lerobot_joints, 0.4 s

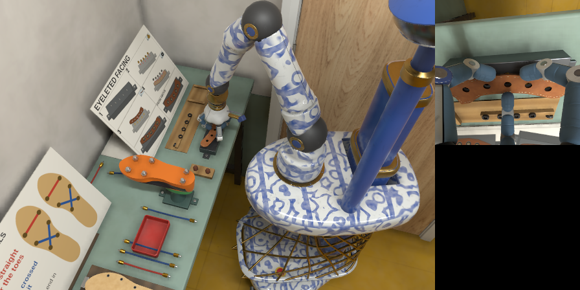R joints 43 25 1 135 0 18 -77, 306 -221 35, 4 -2 -100, 82 57 2, 36, tips 0 -25 132, 23 12 131, -24 14 133. Torso joints 528. Base. Camera 328 662 1178, -1 -58 -81, -100 7 -3
{"j1.pos": 43.3, "j2.pos": 25.0, "j3.pos": 1.1, "j4.pos": 135.0, "j5.pos": -0.3, "j6.pos": 17.5, "j7.pos": -76.7, "grip.pos": 25, "thumb_x.pos": 0.0, "thumb_y.pos": -24.8, "thumb_z.pos": 131.8, "index_x.pos": 22.8, "index_y.pos": 12.1, "index_z.pos": 131.2, "middle_x.pos": -23.7, "middle_y.pos": 14.0, "middle_z.pos": 132.5, "t1.pos": 528.3, "forward.pos": 0.0, "left.pos": 0.0, "turn_left.pos": 0.0}

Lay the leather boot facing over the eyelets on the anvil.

{"j1.pos": 43.4, "j2.pos": 25.7, "j3.pos": 1.0, "j4.pos": 134.9, "j5.pos": -0.4, "j6.pos": 17.0, "j7.pos": -76.7, "grip.pos": 15, "thumb_x.pos": 0.0, "thumb_y.pos": -23.2, "thumb_z.pos": 131.2, "index_x.pos": 20.6, "index_y.pos": 11.8, "index_z.pos": 130.3, "middle_x.pos": -19.2, "middle_y.pos": 11.2, "middle_z.pos": 130.6, "t1.pos": 528.3, "forward.pos": -0.1, "left.pos": 0.0, "turn_left.pos": 0.0}
